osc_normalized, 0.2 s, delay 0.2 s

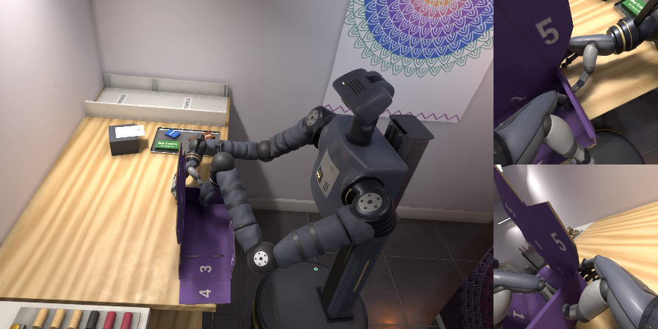R 550 -120 905, -33 88 -34, 93 36 3, 61, tips 15 10 124, 21 87 125, 4 85 125, -13 86 122, -28 88 109. L 449 -93 899, -50 -19 -84, -86 13 49, 96, tips 16 12 123, 20 -105 124, 4 -106 126, -13 -107 121, -28 -104 102. Base. Camera 587 858 1834, -18 -76 -62, -98 15 9

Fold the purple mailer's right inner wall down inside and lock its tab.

[0.000, -0.029, 0.066, 0.016, 0.113, -0.038, -0.34, 0.004, -0.024, 0.007, -0.001, 0.007, 0.000, 0.000, 0.000, 0.000, 0.000, 0.000, 0.000, 0.000, 0.000, 0.000, 0.000, 0.009, 0.000, 0.000, 0.000, 0.000, -1.00, 0.000, 0.000, 0.000, 0.000, 0.000, 0.000, 0.000, 0.000, 0.000, 0.000, 0.000, 0.000, 0.000, 0.000, 0.000, 0.000, 0.000, 0.000]
